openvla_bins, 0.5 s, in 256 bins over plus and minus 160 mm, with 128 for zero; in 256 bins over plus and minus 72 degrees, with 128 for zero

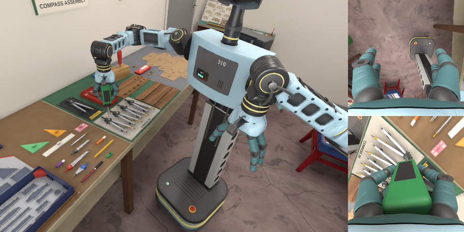R -317 -98 975, -11 77 63, -97 5 -23, 36, tips 18 -25 130, 19 26 130, -19 12 127, -19 -18 129. L 168 88 561, -12 77 62, -68 -52 52, 112, tips 19 66 131, 19 -66 131, -19 -66 131, -19 66 131. Base. Camera 731, 11 -77 -62

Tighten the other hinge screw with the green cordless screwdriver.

128 125 126 130 113 116 47 128 129 127 128 128 128 128 129 129 128 128 128 128 128 128 128 128 128 255 128 128 128 128 128 128 128 128 128 128 128 128 128 128 128
